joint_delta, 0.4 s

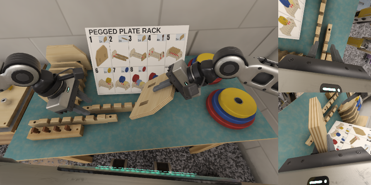R joints 57 53 -72 124 84 -52 -97, 358 -47 172, 6 69 -73, 32 67 66, 15. L joints 43 77 -62 134 80 -65 -29, 304 209 127, 6 -36 -93, -99 -15 -1, 40. Torso joints 403. Base. Head 4 56. Camera 111 5 524, 56 4 -83, 7 -100 0

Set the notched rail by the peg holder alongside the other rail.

R483506514579298439978486 L482554479501424416489485 B500500500 E500499
